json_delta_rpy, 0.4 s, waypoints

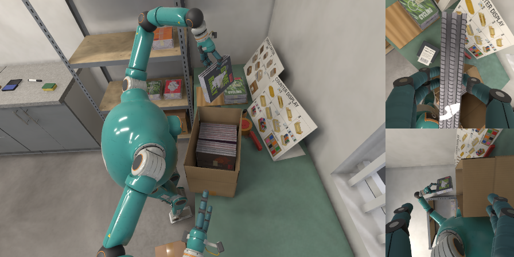R 153 -440 341, 59 81 0, 0 0 -100, 126, tips 0 -75 146, 12 74 146, -12 74 147. L 425 98 467, 30 -15 -94, 43 -86 28, 31, tips 0 26 144, 12 -22 146, -12 -22 146. Base. Camera 89 -650 1015, 15 61 -78, 94 -34 -9

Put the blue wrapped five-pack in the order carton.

{"right": {"position": {"x": -0.1, "y": -0.1, "z": 0.2}, "thumb": {"thumb_x": 0.0, "thumb_y": 0.1, "thumb_z": 0.1}, "index": {"index_x": 0.0, "index_y": -0.1, "index_z": 0.3}, "middle": {"middle_x": 0.0, "middle_y": 0.5, "middle_z": 0.3}}, "left": {"position": {"x": -86.4, "y": -117.0, "z": 2.7}, "rotation": {"roll": 1.5, "pitch": 1.5, "yaw": -13.6}, "grip": 0.13, "thumb": {"thumb_x": 0.0, "thumb_y": -21.5, "thumb_z": -7.9}, "index": {"index_x": 0.0, "index_y": 18.1, "index_z": -6.1}, "middle": {"middle_x": 0.0, "middle_y": 20.0, "middle_z": -7.0}}, "base": {"forward": 0.0, "left": -0.1, "turn_left": 0.0}}
